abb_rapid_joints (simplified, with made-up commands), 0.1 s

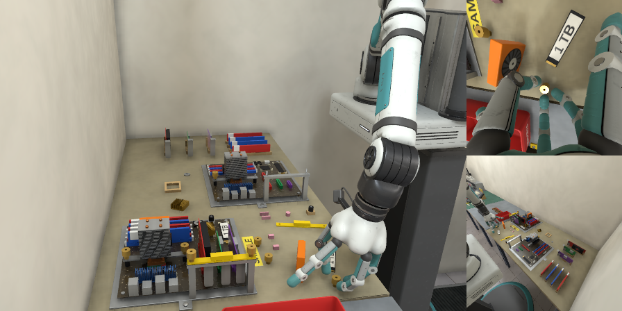R joints -63 48 90 -21 43 -49, 385 496 826, 22 -11 -97, -58 79 -22, 27, tips 0 -22 146, 111 -36 131, 13 17 147, -12 17 146, -112 -36 130. Torso joints 673. Base. Camera 706 1086 1332, -18 -91 -38, -98 18 1
MoveAbsJ [-62.6,48.0,90.2,-20.5,43.5,-49.0], v10, fine, tool0;
g_MoveTo 26.7;
Set_thumb [0.0,-21.8,146.3];
Set_index [111.3,-36.4,130.6];
Set_middle [12.6,17.1,146.6];
Set_ring [-12.2,17.2,146.2];
Set_little [-111.5,-36.0,130.5];
Set_torso [672.6];
Set_base [0.0,0.0,0.0];

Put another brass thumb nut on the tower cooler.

MoveAbsJ [-62.6,48.7,90.1,-20.8,43.0,-48.7], v50, fine, tool0;
g_MoveTo 26.6;
Set_thumb [0.0,-22.1,146.3];
Set_index [112.5,-37.0,129.1];
Set_middle [12.2,16.7,146.7];
Set_ring [-12.0,17.2,146.3];
Set_little [-114.1,-36.6,127.7];
